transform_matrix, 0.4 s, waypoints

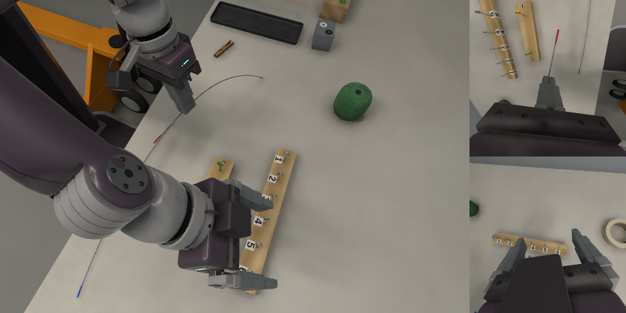R 736 -186 174, 65 26 -72, 42 -90 5, 94. L 515 -23 155, 24 -1 -97, -95 19 -24, 0. Camera 723 -275 577, -17 42 -89, 90 44 3
right matrix: 0.636 0.424 0.645 0.736 0.338 -0.904 0.261 -0.186 0.694 0.052 -0.718 0.174; gripper: 0.094
left matrix: -0.186 -0.952 0.242 0.515 -0.982 0.189 -0.012 -0.023 -0.035 -0.240 -0.970 0.155; gripper: 0.000

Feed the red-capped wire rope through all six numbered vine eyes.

right matrix: 0.636 0.423 0.645 0.736 0.337 -0.905 0.261 -0.186 0.694 0.051 -0.718 0.174
left matrix: -0.022 -0.912 0.409 0.569 -0.999 0.035 0.024 0.049 -0.036 -0.408 -0.912 0.198
